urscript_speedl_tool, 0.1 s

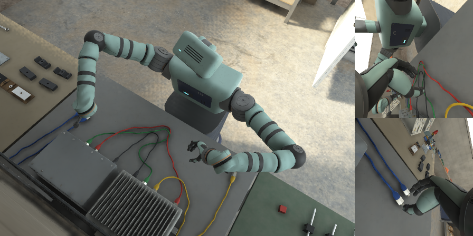R -345 1056 666, 14 98 16, -76 1 65, 34, tips 13 16 104, 20 63 105, 5 63 106. L 143 986 441, -52 85 -3, 4 -1 -100, 34, tips 13 -16 104, 20 -62 105, 5 -63 105. Base. Camera 1141, 7 85 53, 100 -9 0

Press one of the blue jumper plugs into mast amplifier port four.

speedl(in_tool([0.022, 0.055, 0.072, -0.08, 0.06, -0.39]), a=5) # right
rq_move(147) # right
set_thumb([0.000, 0.000, 0.000]) # right
set_index([0.000, 0.000, 0.000]) # right
set_middle([0.000, 0.000, 0.000]) # right
speedl(in_tool([0.010, -0.013, -0.014, 0.05, -0.05, 0.07]), a=5) # left
rq_move(145) # left
set_thumb([0.000, 0.000, 0.000]) # left
set_index([0.000, 0.000, 0.000]) # left
set_middle([0.000, 0.000, 0.000]) # left
set_base([0.000, 0.000, 0.00])
